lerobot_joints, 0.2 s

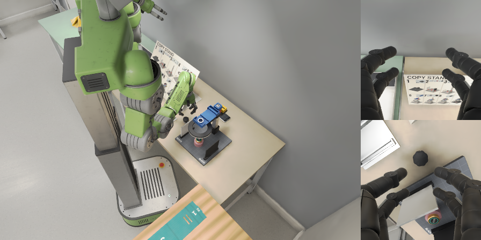R joints -51 -22 62 58 40 -118 94, 328 105 124, 3 3 -100, 100 -6 2, 38, tips 18 -27 146, 18 27 147, -18 27 147, -18 -27 146. L joints 82 -23 85 85 97 -143 116, 286 573 485, 66 31 -69, 42 -91 0, 71, tips 18 43 147, 18 -43 146, -18 -44 147, -18 43 146. Torso joints 803. Base. Camera 58 -767 1203, 16 60 -79, 97 -26 0
{"right_j1.pos": -50.6, "right_j2.pos": -22.2, "right_j3.pos": 62.2, "right_j4.pos": 58.1, "right_j5.pos": 39.7, "right_j6.pos": -117.9, "right_j7.pos": 93.7, "right_grip.pos": 30, "right_thumb_x.pos": 18.2, "right_thumb_y.pos": -27.1, "right_thumb_z.pos": 146.4, "right_index_x.pos": 18.4, "right_index_y.pos": 27.1, "right_index_z.pos": 146.6, "right_middle_x.pos": -18.4, "right_middle_y.pos": 27.1, "right_middle_z.pos": 146.8, "right_ring_x.pos": -18.4, "right_ring_y.pos": -27.3, "right_ring_z.pos": 146.4, "left_j1.pos": 82.2, "left_j2.pos": -23.2, "left_j3.pos": 84.6, "left_j4.pos": 84.6, "left_j5.pos": 96.6, "left_j6.pos": -142.8, "left_j7.pos": 115.8, "left_grip.pos": 56, "left_thumb_x.pos": 18.4, "left_thumb_y.pos": 43.4, "left_thumb_z.pos": 146.6, "left_index_x.pos": 18.4, "left_index_y.pos": -43.4, "left_index_z.pos": 146.5, "left_middle_x.pos": -18.4, "left_middle_y.pos": -43.5, "left_middle_z.pos": 146.6, "left_ring_x.pos": -18.4, "left_ring_y.pos": 43.4, "left_ring_z.pos": 146.2, "t1.pos": 803.4, "forward.pos": 0.0, "left.pos": 0.0, "turn_left.pos": 0.0}

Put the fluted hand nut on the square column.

{"right_j1.pos": -51.7, "right_j2.pos": -14.6, "right_j3.pos": 53.8, "right_j4.pos": 52.3, "right_j5.pos": 35.8, "right_j6.pos": -110.7, "right_j7.pos": 85.9, "right_grip.pos": 30, "right_thumb_x.pos": 18.2, "right_thumb_y.pos": -26.6, "right_thumb_z.pos": 146.3, "right_index_x.pos": 18.4, "right_index_y.pos": 27.2, "right_index_z.pos": 146.6, "right_middle_x.pos": -18.4, "right_middle_y.pos": 27.5, "right_middle_z.pos": 146.7, "right_ring_x.pos": -18.4, "right_ring_y.pos": -27.0, "right_ring_z.pos": 146.3, "left_j1.pos": 82.2, "left_j2.pos": -23.3, "left_j3.pos": 84.7, "left_j4.pos": 84.7, "left_j5.pos": 96.7, "left_j6.pos": -142.8, "left_j7.pos": 115.9, "left_grip.pos": 57, "left_thumb_x.pos": 18.4, "left_thumb_y.pos": 43.9, "left_thumb_z.pos": 146.5, "left_index_x.pos": 18.4, "left_index_y.pos": -43.7, "left_index_z.pos": 146.5, "left_middle_x.pos": -18.4, "left_middle_y.pos": -44.0, "left_middle_z.pos": 146.6, "left_ring_x.pos": -18.4, "left_ring_y.pos": 43.7, "left_ring_z.pos": 146.2, "t1.pos": 803.5, "forward.pos": 0.1, "left.pos": 0.1, "turn_left.pos": 0.0}
